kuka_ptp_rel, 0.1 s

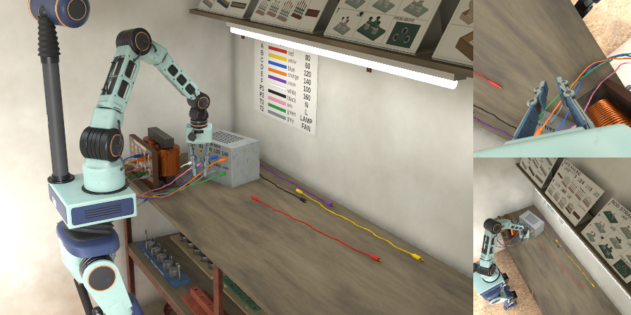R joints -42 31 -22 109 23 40 -56, 460 210 123, 3 7 -100, -89 46 1, 24. Torso joints 423. Base. Camera -510 -1988 966, 43 84 -31, 89 -46 -1

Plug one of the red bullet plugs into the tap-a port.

PTP_REL {A1 3.88, A2 2.70, A3 1.25, A4 -4.18, A5 -0.06, A6 1.69, A7 -6.69}
